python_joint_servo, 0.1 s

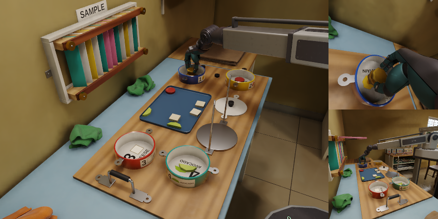R joints 48 80 247 -9 -44 15, 597 -621 66, 0 0 -100, 52 -86 0, 41, tips 15 18 122, 23 77 123, 7 71 123, -8 30 69, -17 31 61. Torso joints 694. Base. Camera 629 539 640, 8 -81 -58, -100 -8 -2
arm.servo_j([0.841, 1.395, 0.247, -0.158, -0.766, 0.264])
arm.gripper.move(0.041)
arm.move_thumb(0.015, 0.018, 0.122)
arm.move_index(0.023, 0.077, 0.123)
arm.move_middle(0.007, 0.071, 0.123)
arm.move_ring(-0.008, 0.030, 0.069)
arm.move_little(-0.017, 0.031, 0.061)
torso.move(0.694)
base.move(0.000, 0.000, 0.000)

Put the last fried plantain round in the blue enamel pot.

arm.servo_j([0.843, 1.381, 0.249, -0.160, -0.752, 0.266])
arm.gripper.move(0.026)
arm.move_thumb(0.015, 0.024, 0.121)
arm.move_middle(0.006, 0.065, 0.121)
arm.move_ring(-0.008, 0.029, 0.069)
arm.move_little(-0.017, 0.031, 0.062)
